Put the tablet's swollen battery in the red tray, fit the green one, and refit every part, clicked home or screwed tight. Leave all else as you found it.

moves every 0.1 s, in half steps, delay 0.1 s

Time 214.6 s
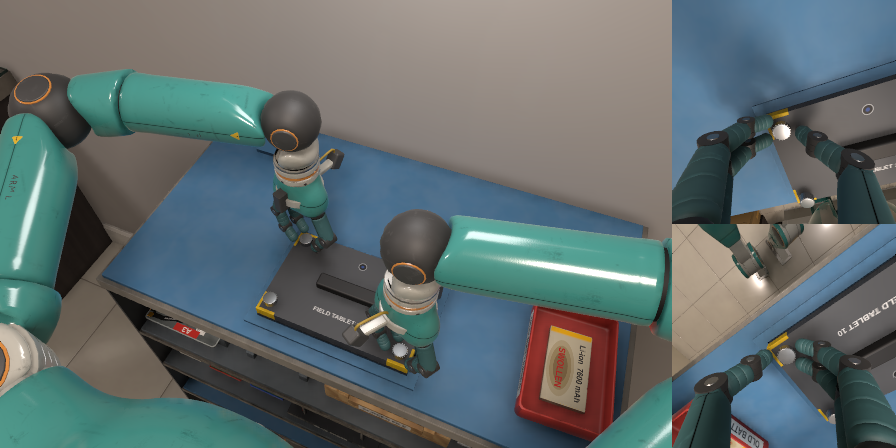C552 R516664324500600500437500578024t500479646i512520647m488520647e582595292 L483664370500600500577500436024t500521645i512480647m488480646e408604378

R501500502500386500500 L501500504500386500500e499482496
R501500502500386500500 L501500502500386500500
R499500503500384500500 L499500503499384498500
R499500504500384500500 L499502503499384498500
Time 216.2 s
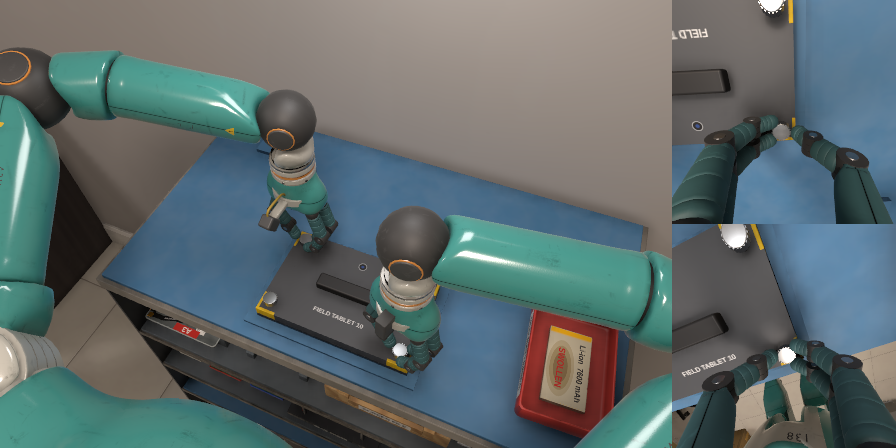C552 R515663325500600500578500437012t500485646i512514648m488514647e583607296 L481664370500600500412500547013t500516645i512486647m488485647e407594374

R501500502500526500500t500519490i500484493m500482493 L501500502500526500500t500494498i500506498m500506498
R501500502500554500500t500530481i500474487m500473487 L501500502500554500500t500482491i500518493m500517493
R501500502500580500500t500526485i500478490m500477490 L503502501500580500500t500472482i500527487m500526488e499506503
R503500501500600500500t500522488i500481492m500480491 L503500501500600500500t500470480i500528486m500527487
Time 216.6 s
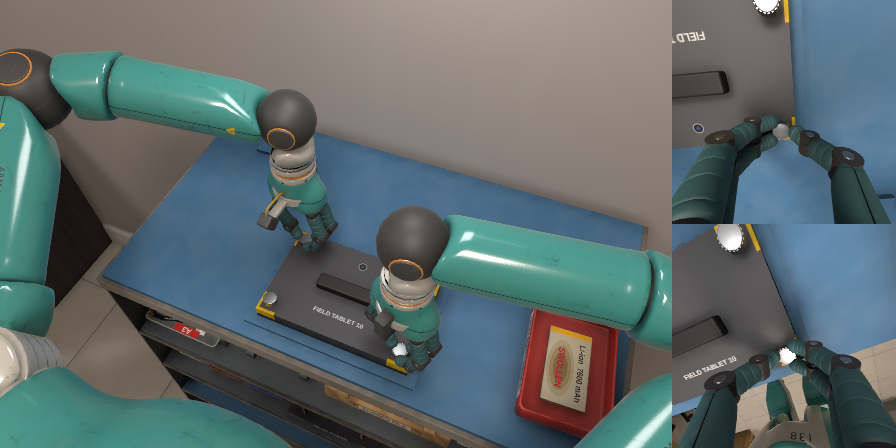C552 R515664325500600500567500426007t500488645i512512647m488513646e583607296 L481664371500600500420500560009t500513645i512487646m488487646e407595375

R503500501500606500500i500481491e500484494 L503500501501606502500t500470481i500528486m500526487
R502500499500606500500 L503500501501606502500t500470481i500527486
R502500499500608500500 L503500501500608500500
R502500499500608500500e500484494 L504500499500610500500e501512504
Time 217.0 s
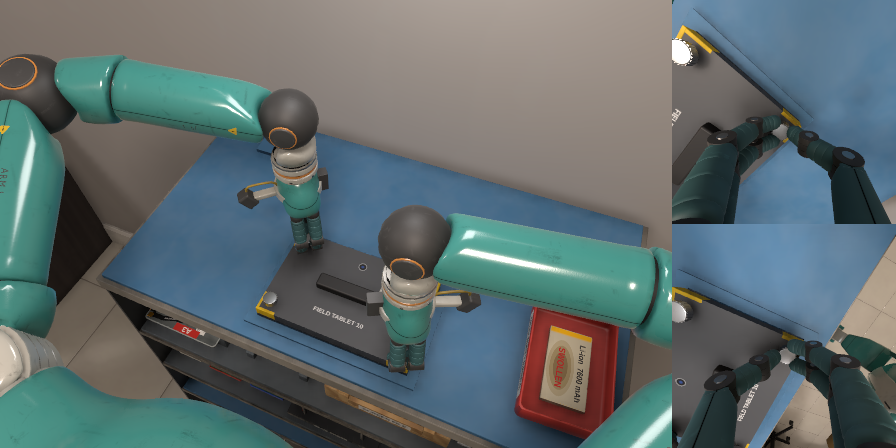C552 R515664325500600500495500400007t500488645i512512647m488513646e583604294 L482664371500600500485500599006t500512644i512488646m488488646e407597376

R502500499500608500500 L504500499501608502500
R502500499500608500500 L502500499501608502500
R501500497500608500500t500524487m500478490e498484494 L501500497500608500500e501508502
R499500498500608500500t500523487m500479490 L501500497500608500500
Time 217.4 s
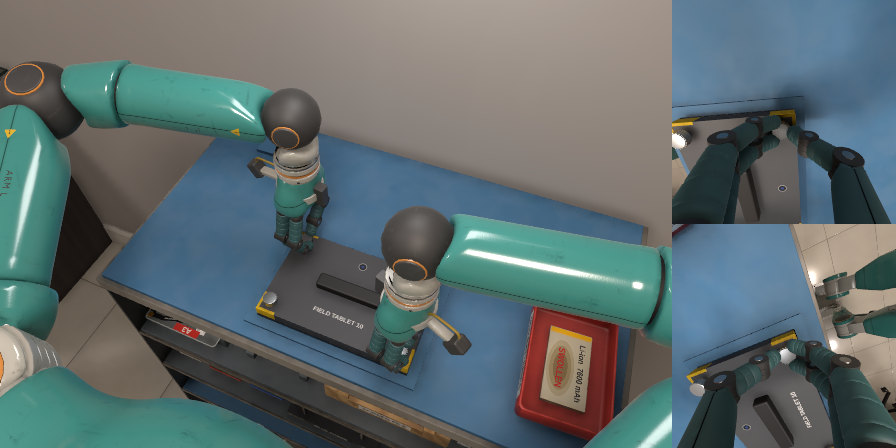C552 R516664325500600500423500436007t500488645i512512647m488513646e583601293 L483664371500600500563500578006t500512644i512488646m488488646e408600377

R499500498500608500500t500522488m500480491 L501500497500608500500
R499500498500608500500t500524486i500480490m500479490e495486497 L501500497500608500500
R499500498499608498500t500527484i500478489m500476488 L499500498500608500500
R499500498500608500500t500529481i500476487m500474486 L499500498500608500500e503506501
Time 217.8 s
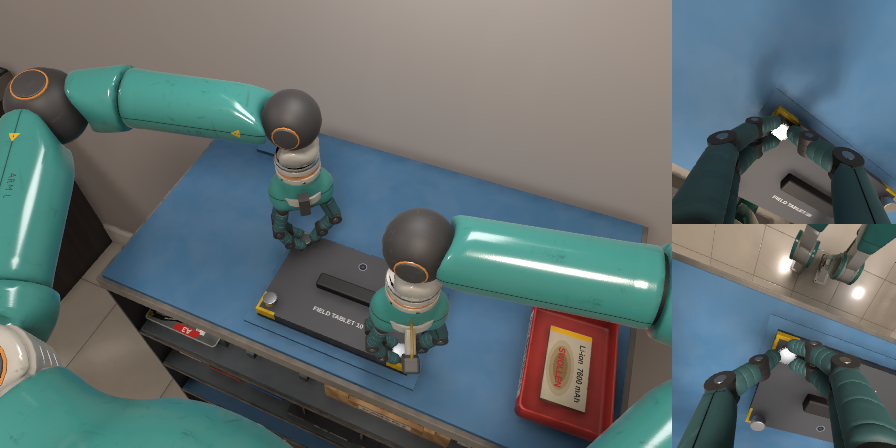C552 R516664324500600500401500513007t500488645i512512646m488512646e583597292 L483664370500600500600500506006t500512644i512488646m488488646e408603377

R497500499500608500500t500529482i500476488m500474487 L499500498503608501500
R497500499500608500500t500523487i500480491m500479490e495484497 L497500499502608499500t500473483i500526487m500524488
R497500499500608500500 L497500499500608500500t500478488i500521490m500520491
R498500501500606500500t500526485i500478489m500476489 L497500499501604502500t500479489i500520491m500518492
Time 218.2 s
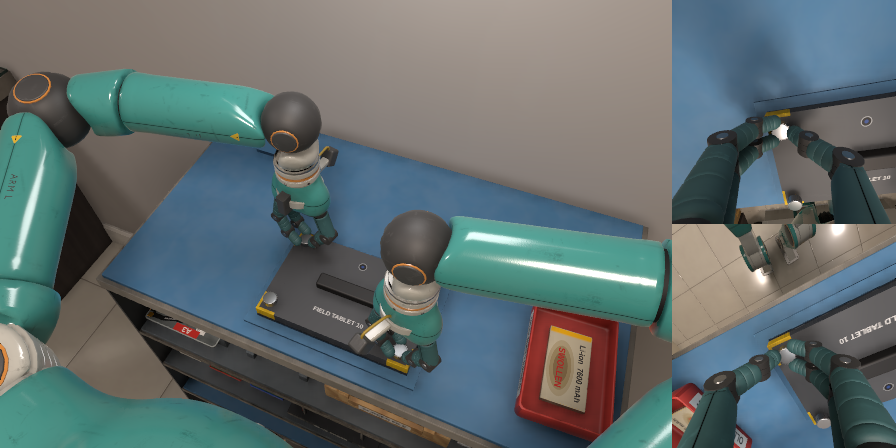C552 R516664324500600500442500581007t500488644i512511646m488512646e582594292 L483665370500600500573500431006t500512644i512489646m488488646e408605378

R498500501500590500500t500522488i500482491m500480491e493482498 L497500499501590502500e498504501
R498500501500568500500 L498500501500568500500
R498500501500538500500t500525486i500479490m500478489 L498500501500538500500
R500500500500514500500t500524486i500480490 L498500501500514500500
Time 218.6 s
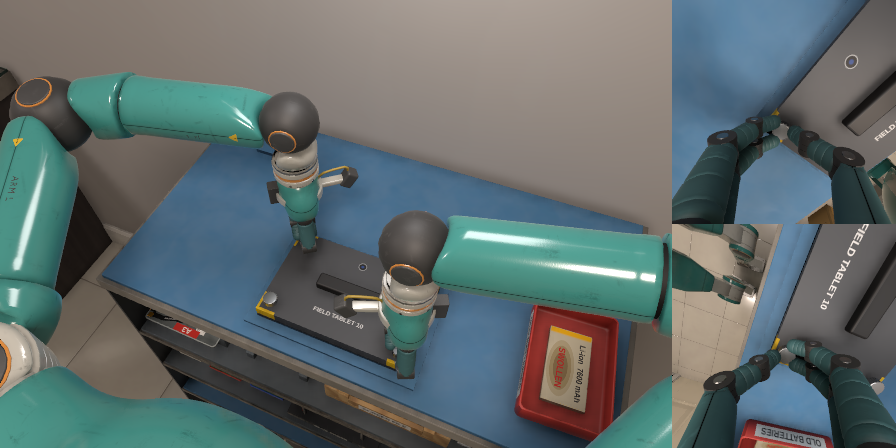C552 R515664324500600500505500600007t500488644i512511646m488512646e581591291 L482664369500600500514500401007t500512644i512488646m488488646e408606378

Rt500525486 Lt500477487i500521489m500519491
Rt500528483i500477488m500475487 Lt500474485i500524488m500522490
R500500500500504500500t500531481i500475487m500473486 L500500500500504500500t500470480i500527485m500525487
R500500500500528500500 L498500501500528500500
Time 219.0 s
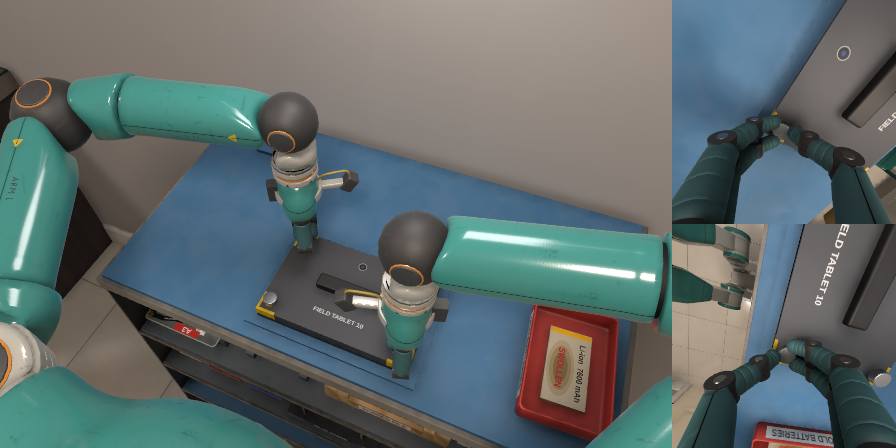C552 R515664324500600500512500599007t500488644i512511646m488512646e581591291 L482664369500600500508500400006t500512644i512488646m488488646e407607378

R498500501500552500500t500530481 L498500501501550502500t500470481
R498500501500554500500 L498500501501554502500
R500500500500544500500 L498500501500546500500
R500500500500526500500 L498500501500526500500
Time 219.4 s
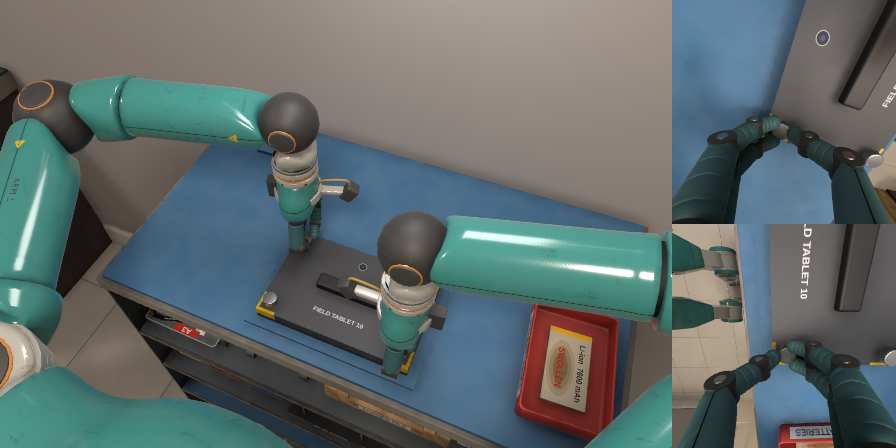C552 R515664324500600501540500591006t500488644i512511646m488512646e580590291 L482665369500600500478500402006t500512644i512488646m488488646e408608378

L498500501500508500500
hold
hold
R500500500498530501500 L498500501500528500500e500496500
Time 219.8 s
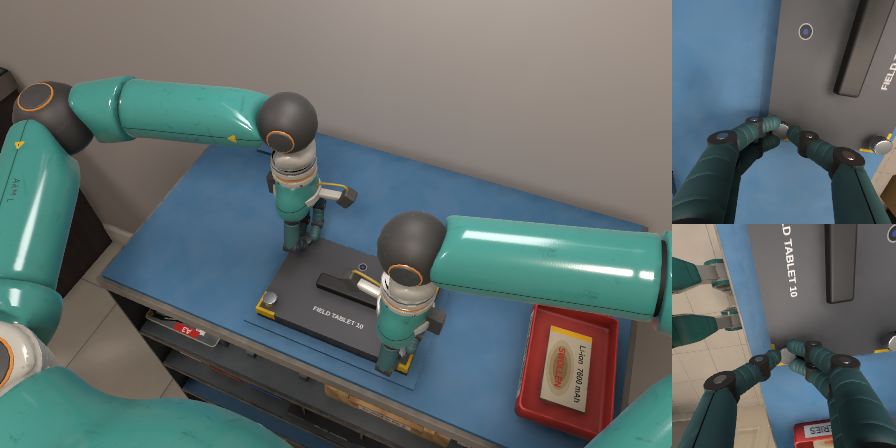C552 R515664324500600501550500586006t500488644i512511646m488512646e580590291 L482665369500600500467500406006t500512644i512488646m488488646e407608378

R498500501498556501500 L499500503500554500500
R498500501499556498500e494484500 L499500503501556502500
R500500500499546498500 L499500503501546502500
R500500500500526500500 L498500501500526500500
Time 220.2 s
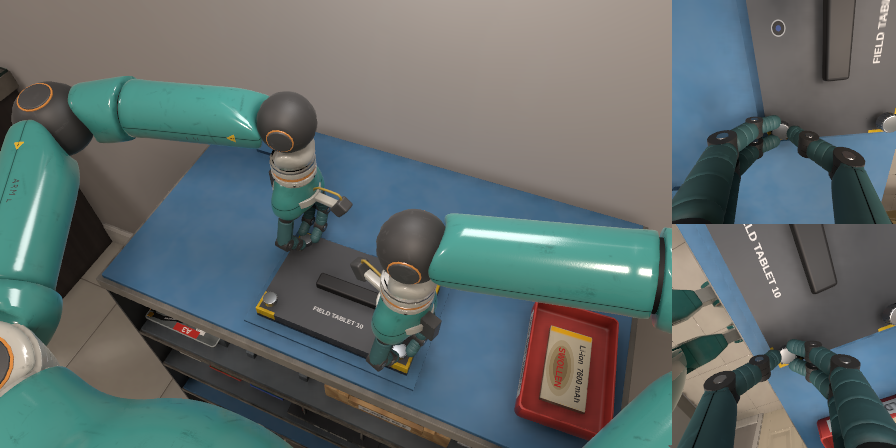C552 R515664324500600500574500567006t500489644i512511646m488512646e579588291 L482665370500600500440500420006t500512644i512488646m488489646e407608378

R500500500500510500500
L500500500500502500500
hold
R502500499500504500500t500529482i500475486m500472485 L500500500500506500500
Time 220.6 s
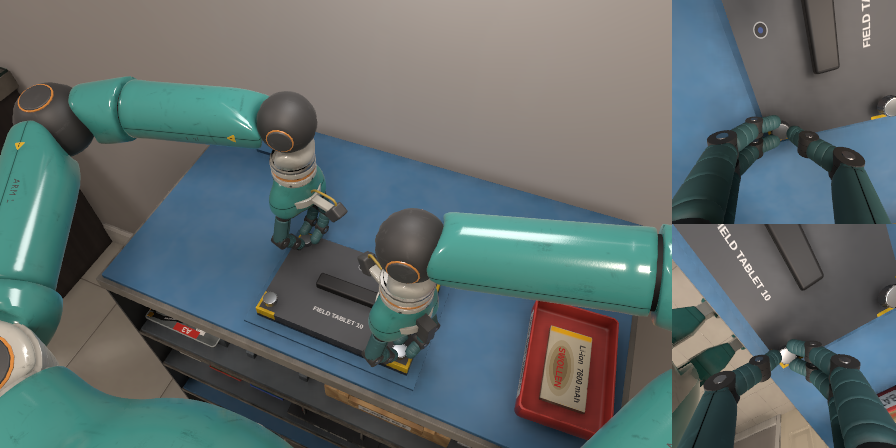C552 R515664324500600500581500558006t500489644i512511646m488513646e579588291 L482665370500600500432500427006t500512644i512488646m488489646e407609378

R500500500500528500500 L499500503500528500500
R500500500500552500500 L499500503500552500500
R500500500502556499500 L499500503500556500500
R500500500499548498500 L499500503500546500500t500471482i500529484
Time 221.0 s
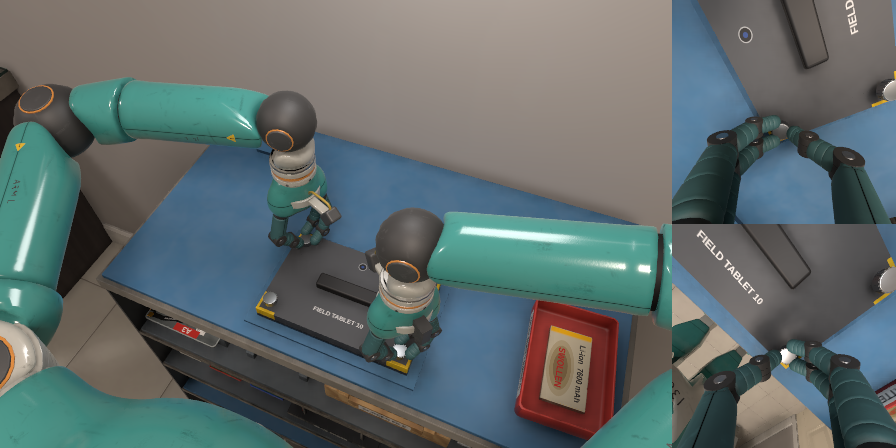C552 R515664324499600500591501541006t500489644i512511646m488513647e579587291 L482664370500600500418500442006t500511644i512488646m488489646e407610379

R502502499499528498500t500525485m500469483 L501500502502526499500
Rt500523486i500477487m500471485 L500502500502510499500t500474484i500531483
Lt500478487i500527486
hold
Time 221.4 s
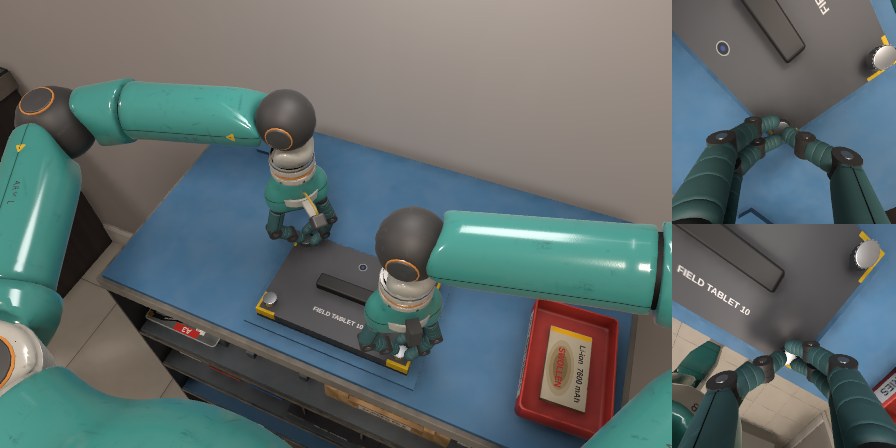C552 R514663325499600500598500521000t500494641i512509646m488514647e578586291 L481664370500600500408500461000t500506641i512487647m488491646e407610379

Lt500483490i500521490m500517491
Rt500515492i500485491m500479490 Lt500494497i500508497m500506497
Rt500498501i500500498m500494497 Lt500501500i500499500m500499500
Rt500485504i500511500m500505499 Lt500502500i500498500m500498500
R501504497t500482505i500513501m500507500 Lt500504501i500497500m500496500
Rt500480506i500514502m500507500 Lt500505501i500497499m500496500
Rt500486504i500507501 Lt500513504i500494499m500490500
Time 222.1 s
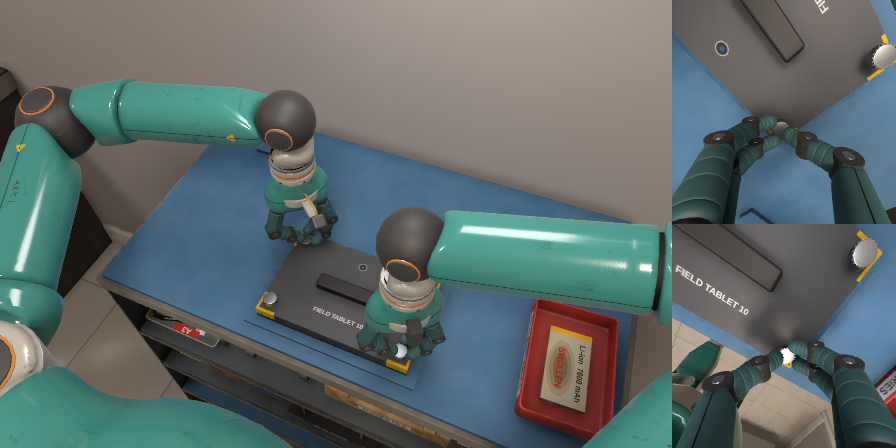C552 R515663324500600500598500520013t500486643i512516646m488517646e578586291 L481664370500600501408500462004t500507640i512484647m488488646e407610379

Rt500497500i500502500m500501500 Lt500518505m500489500
Rt500501500i500499500 Lt500520506i500497500m500493501
Rt500503499 Lt500509502m500498500
Lt500500501
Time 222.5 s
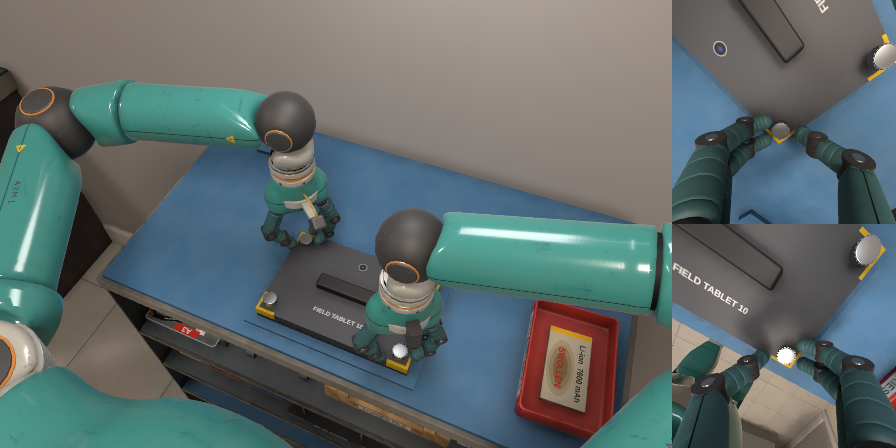C552 R515664324500600500598500520029t500475646i512522647m488521647e578586291 L481665370500600500408500462027t500523645i512479646m488478646e407611379

Lt500496500m500501500
Lt500496500
R500498500 L500498500
R500494500500496500500 L502494499500496500500
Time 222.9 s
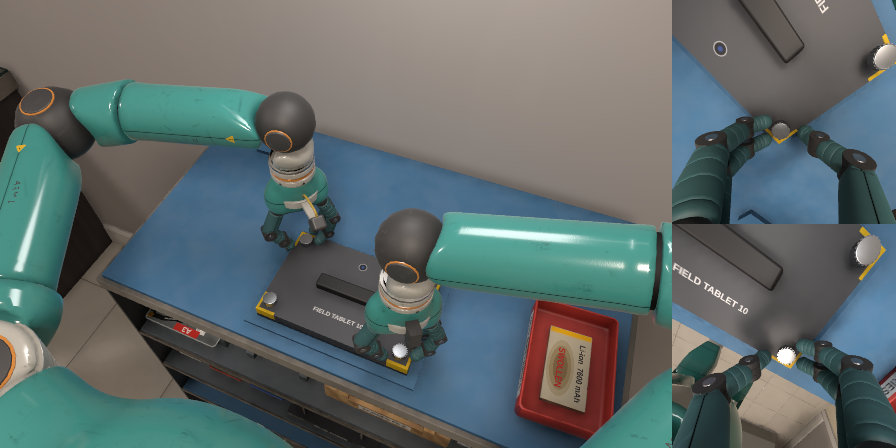C552 R515664324500600500598500520027t500477645i512521647m488521647e578586291 L481665370500600500408500462027t500524646i512479647m488479646e407610379

R501482504500472500500t500504499i500497499m500496499 L501482497500470500500t500493498i500505499m500504499e501480497
R504470505500442500500t500501500i500499500m500499500 L498470494500440500500t500488496i500509498m500509498
R506476513500412500500t500505499i500496499m500495499e504502494 L494476489500414500500t500499500i500501500m500501500
R509490520498392501500t500499500i500500501m500501500e505512503 L493490483497394499500m500498501
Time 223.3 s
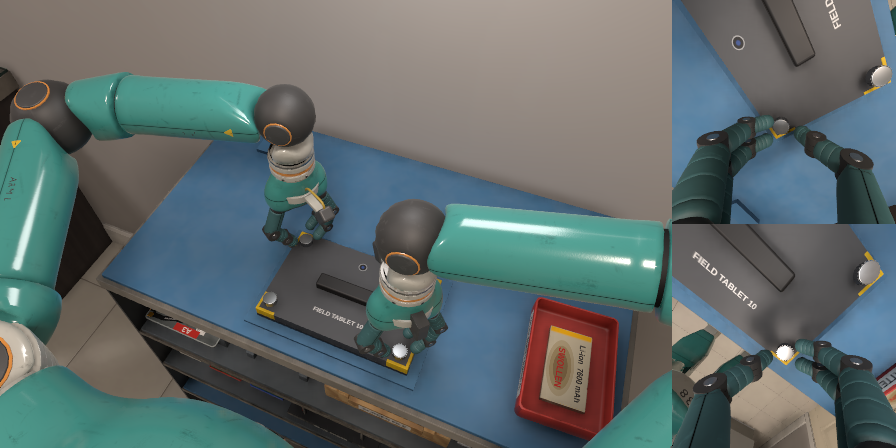C552 R515660325500600500591500541023t500479645i512520646m488519646e579586290 L481661369500600501419500441018t500517644i512482646m488482646e407607378

R512496523498386501500e507524508 L490496482499386498500t500506502
R512500525501384502500t500498501e505524509 L489498480500386500500
R510502524501384502500e505522509 L491500478500384500500
R510500524500382500500e505520509 L491500480499384498500i500499500
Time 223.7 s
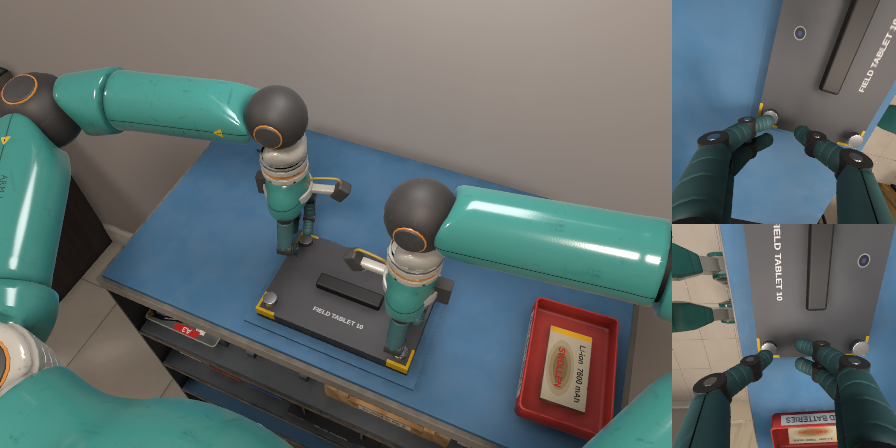C552 R517658330500600500529500596024t500479645i512520647m488520646e580590291 L479659365500600500489500401022t500520645i512481646m488481647e405604377

R510502524500382500500e505522509 L491502480499384498500
R511502526500384500500e503520510 L489502480499384498500
R512500525501384502500e502520508 L489500480499384498500
R512500523501384502500e502520508 L491500478497384499500e496480493
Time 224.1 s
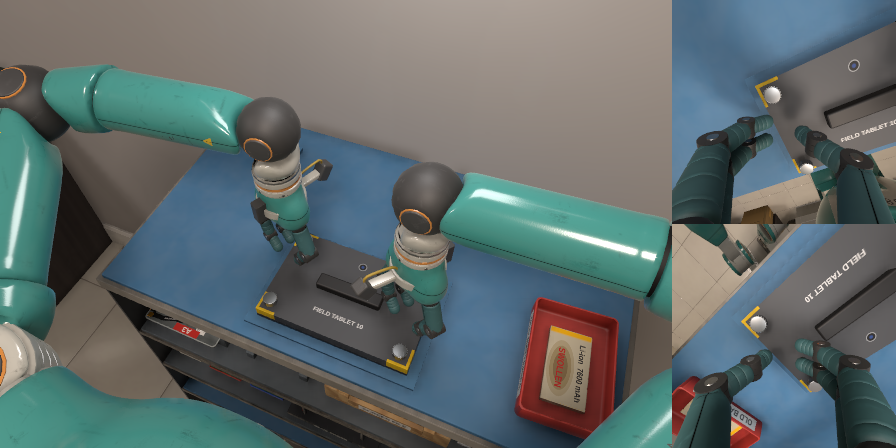C552 R520659335500600500444500583024t500479646i512520647m488520646e581594294 L477660361500600501570500429023t500521645i512480646m488480647e403600376

R512500523502382499500e501520508 L491502478498384501500e496480495
R512500523502382499500e501518510 L491500480500384500500e496480493
R510502524500384500500e499520511 L489500480499384498500e493478492
R510502524500384500500e499520511 L489500480499384498500
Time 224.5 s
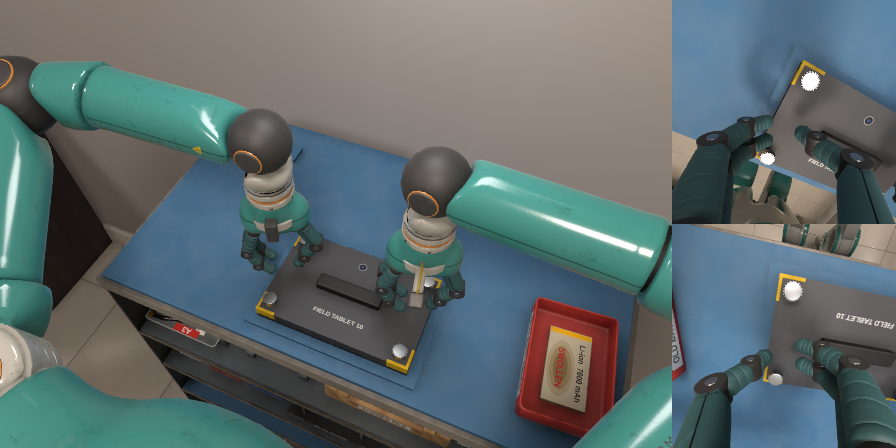C552 R522659341500600500400500508024t500479646i512520647m488520646e581599295 L475660356500600500600500509023t500521645i512480646m488480647e402596375

R510502524501382502500e501520508 L491500480498384501500
R512500525501382502500e497514509 L491500480498384501500
R512500525502384499500e497514509 L491502480499386498500
R510500524502384499500e495516512 L491502480499384498500
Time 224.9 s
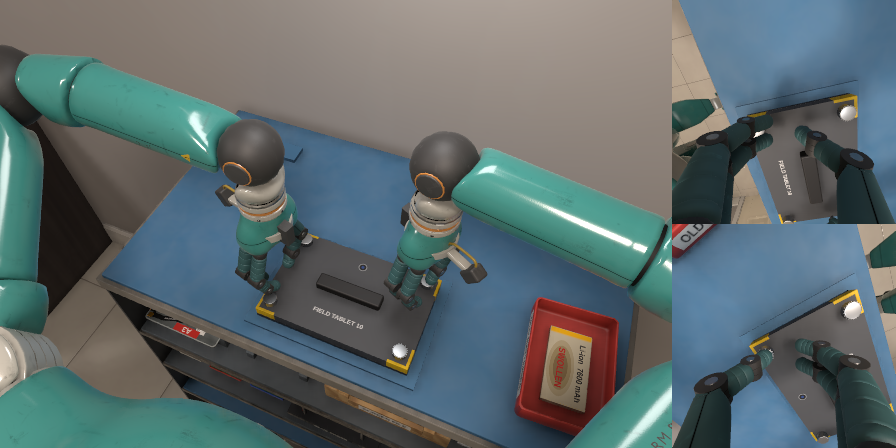C552 R525659346500600500431499428024t500479646i512520647m488520646e581603297 L473660352500600500557500582023t500521645i512480646m488480647e401591373

R509500522500384500500e499518509 L489500480497384499500
R511500522501386502500e498512507 L489500480500388500500
R506502513500408500500 L491502480500408500500
R501500504502432499500 L494500483500432500500
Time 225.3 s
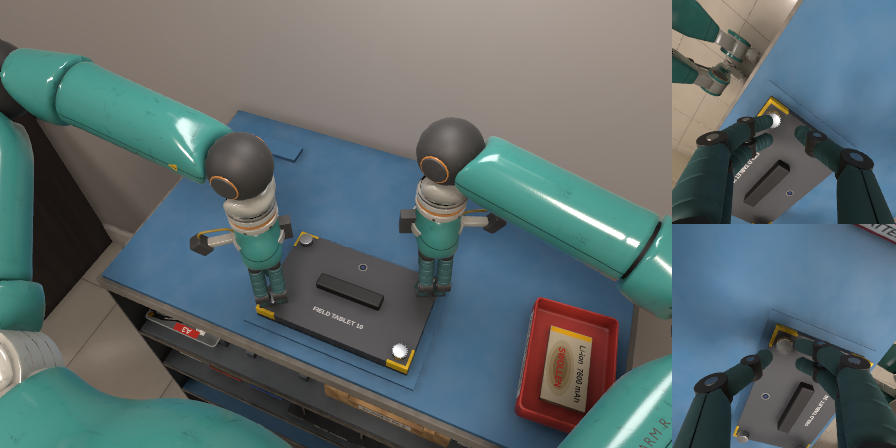C552 R527659351500600500511500401024t500479646i512520647m488520646e580606299 L470660347500600500473500596023t500521645i512480646m488480647e401587371

R500502500500458500500 L494500489498458501500
R500500500500482500500 L496500495498482501500
R500500500500494500500 L499500498499494498500
L500500500
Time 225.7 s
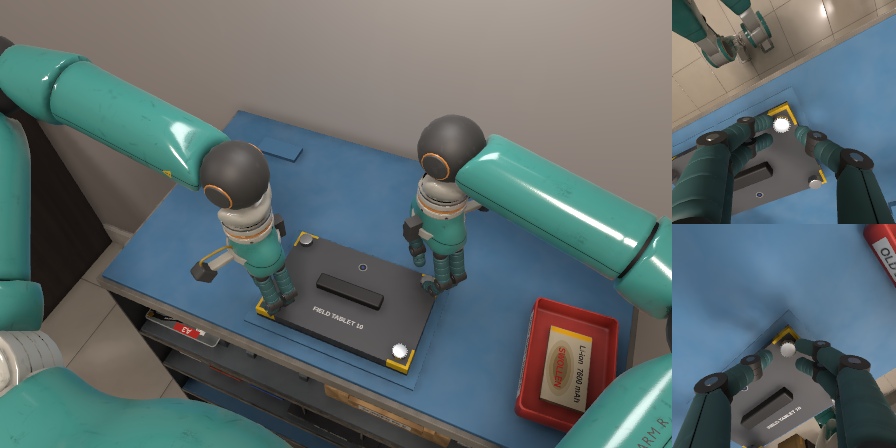C552 R527659352500600500544500410024t500479646i512520647m488520646e580608300 L469660345500600500442500581023t500521645i512480646m488480647e401585370

L500500500500500500500
R500500500
hold
hold
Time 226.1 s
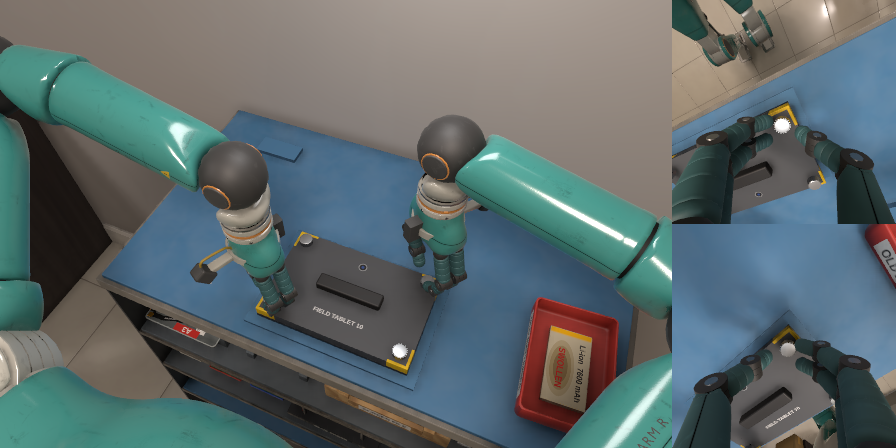C552 R527659352500600500545500411024t500479646i512520647m488520646e580608300 L469660344500600500441500581023t500521645i512480646m488480647e400585370

R499504498500496500500 L500504500500494500500
R499510498500492500500 L498508501500488500500
R501514497500488500500 L498512501500484500500
R499514498500486500500t500505500i500495500m500497501 L500514500500480500500t500496500i500504500m500504500
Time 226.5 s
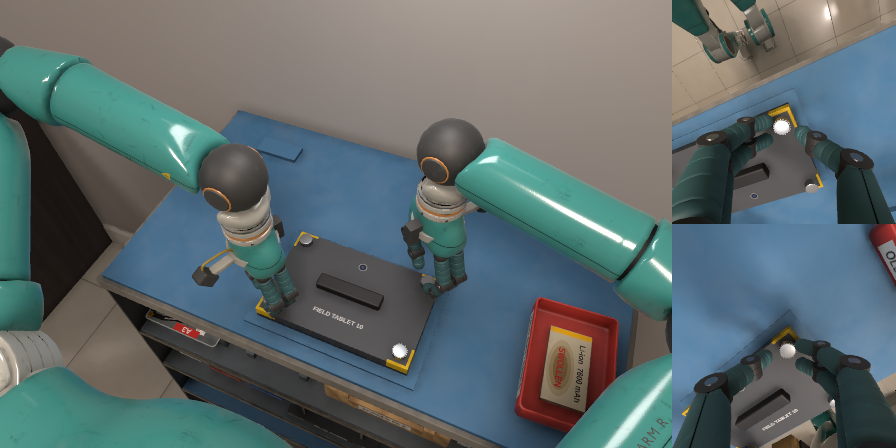C552 R527660351500600500549500413024t500479646i512520647m488520646e580608300 L469661344500600500436500577023t500521645i512480646m488480647e401586371

R500512500501488502500i500494500m500496501 L500514500500480500500m500505500
R500510500501490502500t500505500i500494500m500495500 L500510500500486500500t500495500i500505500m500505500
R500506500t500505500i500494500m500494500 L500506500500492500500t500495500i500505500m500505500
Rt500505500i500499500m500494500 L500502500500498500500t500496500i500505500m500505500
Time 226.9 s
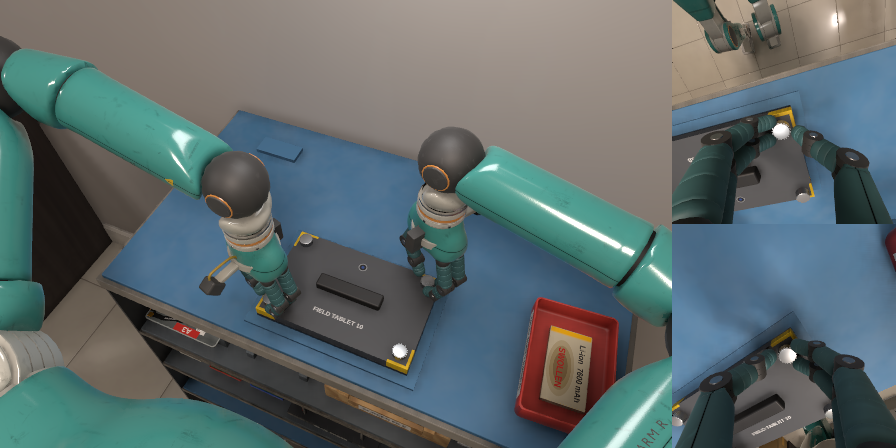C552 R528663351500600500556500417016t500483646i512515647m488517647e581610300 L469664344500600500428500569015t500517645i512484646m488484647e401586371

Rt500505500i500499499m500499500 Lt500495500i500500501m500502500
R498500501500506500500t500503499i500495499m500497499 L500500500500506500500t500495498i500504498m500504498
R500502500499530498500t500508496i500490496m500492496 L501500502500530500500t500489495i500508496m500509496
R503502501499558498500t500513493i500485494m500486494e499490498 L501502502500558500500t500487493i500511495m500511495e501504502
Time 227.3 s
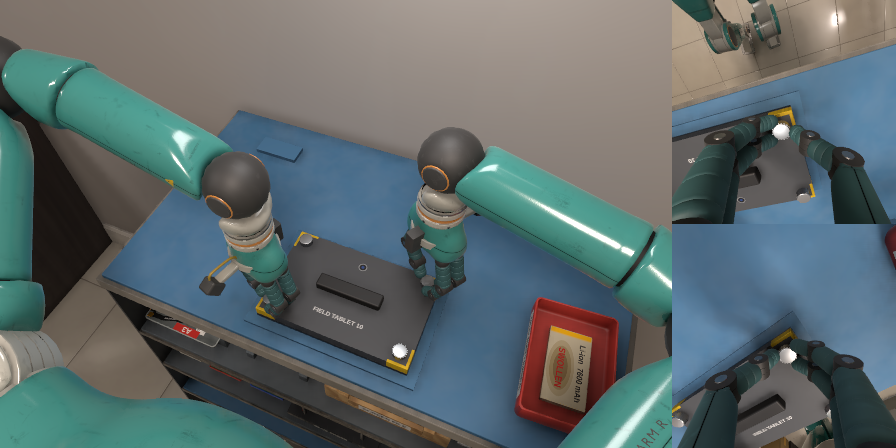C552 R527663351500600500552500415011t500487646i512514647m488515647e581610300 L469664344500600500431500572010t500514646i512486647m488486647e401587371

R501500502500584500500t500514494i500487495 L503500501500584500500t500490496i500508497m500508497
R501500502500604500500t500510496i500490497m500490497 L503500501501604502500t500490496i500509497m500509497
R502500499500614500500t500511495i500490496e501488496 L503500501501614502500e502516508
R502500499500616500500t500512495i500488496m500489496 L502500499502616499500
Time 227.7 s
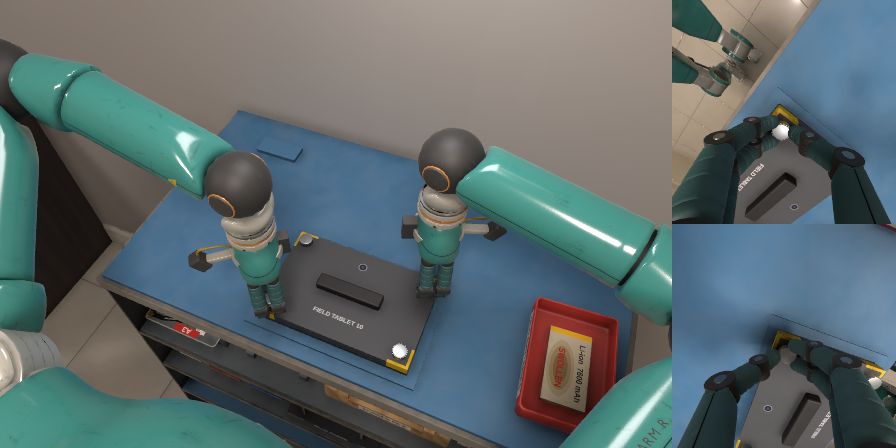C552 R528663351500600500486500401009t500487645i512513647m488514647e581609299 L470664345500600500492500600009t500513645i512486646m488487646e402589372

R500500500500614500500t500514494i500487495m500487495 L502500499502614499500t500488495i500511496m500511496
R500500500499616498500t500512495i500489496m500489496e499486496 L502500499501614502500t500486494i500512496m500512496e504510505
R500500500499616498500t500514493i500488495m500488495 L502500499501614502500t500485493m500512495
R500500500500614500500t500515493i500487495 L502500499500616500500
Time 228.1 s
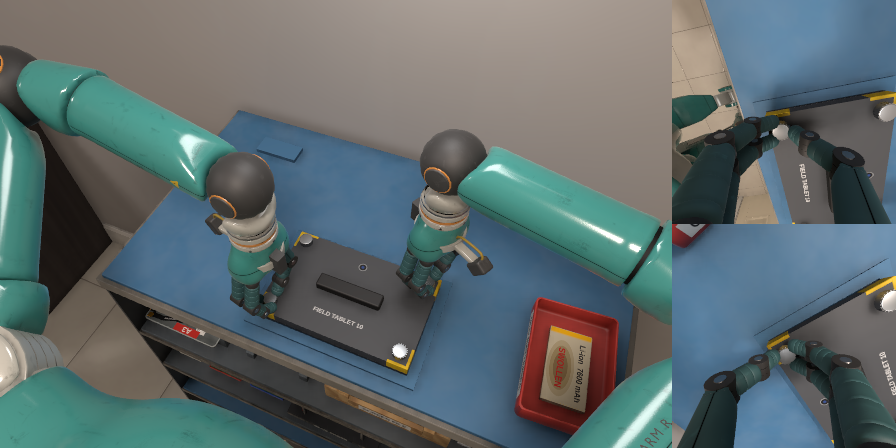C552 R529663351500600500415500447009t500487645i512512647m488513647e581606298 L470664344500600500571500571008t500513645i512487646m488488646e402592374

R500500500500614500500e499486496 L502500499500616500500i500512495
R499500498500616500500 L499500498500616500500e501512504
R497500499500616500500 L499500498502614499500
R498500501500616500500 L499500498503614501500
